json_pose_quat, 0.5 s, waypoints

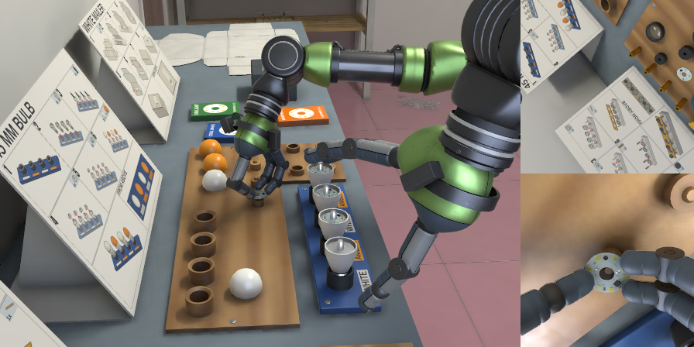R 565 -218 19, 2 3 -100, -66 -75 -3, 18, tips 0 -18 129, 12 17 130, -12 17 130. L 483 248 247, 62 -45 -65, -23 69 -69, 126, tips 0 75 145, 12 -74 147, -12 -74 147. Base. Camera 574 780 581, -1 -89 -46, -100 3 -2
{"right": {"position": [0.565, -0.218, 0.019], "rotation": [0.016, -0.935, 0.354, -0.005], "gripper": 0.018, "thumb": [0.000, -0.018, 0.129], "index": [0.012, 0.017, 0.130], "middle": [-0.012, 0.017, 0.130]}, "left": {"position": [0.483, 0.248, 0.247], "rotation": [0.266, -0.229, 0.879, -0.323], "gripper": 0.126, "thumb": [0.000, 0.075, 0.145], "index": [0.012, -0.074, 0.147], "middle": [-0.012, -0.074, 0.147]}, "base": [0.000, 0.000, 0.000]}

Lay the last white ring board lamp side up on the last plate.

{"right": {"position": [0.504, -0.091, 0.099], "rotation": [0.015, -0.958, 0.287, -0.002], "gripper": 0.015, "thumb": [0.000, -0.016, 0.128], "index": [0.012, 0.015, 0.130], "middle": [-0.012, 0.015, 0.130]}, "left": {"position": [0.482, 0.249, 0.248]}}
